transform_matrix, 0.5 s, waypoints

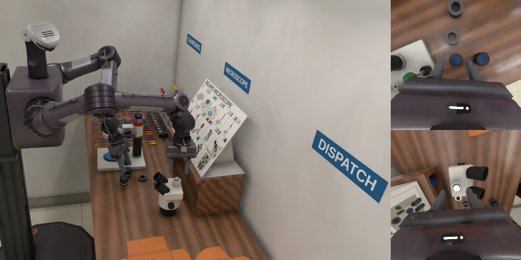R 557 -369 204, 0 0 -100, -99 12 0, 52. L 395 -105 69, 32 -19 -93, -50 -86 0, 53. Base. Camera 195 -1404 942, 33 83 -45, 94 -31 11
right matrix: -0.125 -0.992 -0.001 0.557 -0.992 0.125 0.001 -0.369 -0.001 0.001 -1.000 0.204; gripper: 0.052
left matrix: 0.802 -0.504 0.321 0.395 -0.468 -0.864 -0.187 -0.105 0.371 0.000 -0.929 0.069; gripper: 0.053
base: 0.000 0.000 0.000

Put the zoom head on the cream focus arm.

right matrix: -0.125 -0.992 -0.001 0.558 -0.992 0.125 0.001 -0.369 -0.001 0.001 -1.000 0.204
left matrix: 0.802 -0.503 0.322 0.405 -0.468 -0.864 -0.184 -0.110 0.371 -0.003 -0.929 0.041
